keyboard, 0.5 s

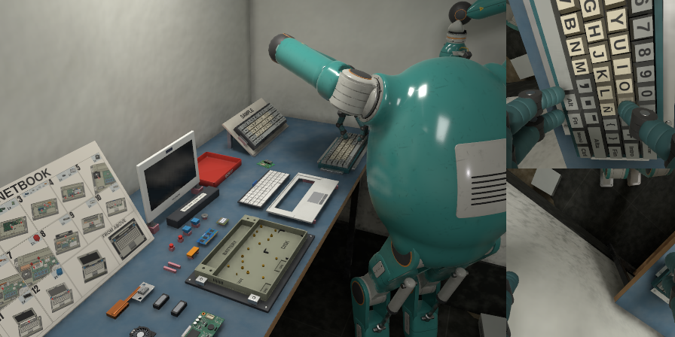R 654 449 1446, 0 100 0, -97 0 -25, 126, tips 0 -75 146, 12 74 147, -12 74 147. L 366 658 1506, 18 98 -6, -75 18 64, 47, tips 0 34 146, 12 -31 146, -12 -31 147. Base. Camera 710, -1 46 89, 100 2 0

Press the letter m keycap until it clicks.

L> d4 r3 s40 x1 thumb 0 -4 -2
